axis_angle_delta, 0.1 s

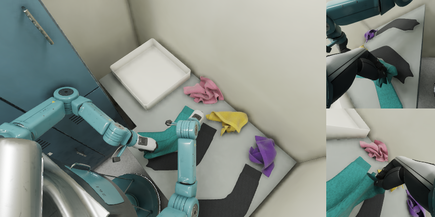R 575 -151 902, 0 0 -100, 100 0 0, 0, tips 15 37 125, 21 49 125, 5 48 125. L 354 -50 906, 0 0 -100, -57 82 0, 0, tips 14 -37 126, 22 -50 126, 5 -50 125. Base. Camera 266 -257 1744, 31 30 -90, 57 -82 -7

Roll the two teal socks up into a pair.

right position: -0.3 0.1 0.4; rotation: -0.56 -0.35 0.75 0.2; thumb: 0.4 3.1 -1.4; index: -0.2 -2.0 -1.0; middle: 0.0 -0.8 -0.4
left position: -0.2 0.5 0.0; rotation: -0.85 0.53 0.00 0.5; thumb: 0.4 -3.4 -1.6; index: -0.3 1.9 -1.0; middle: 0.0 1.0 -0.6
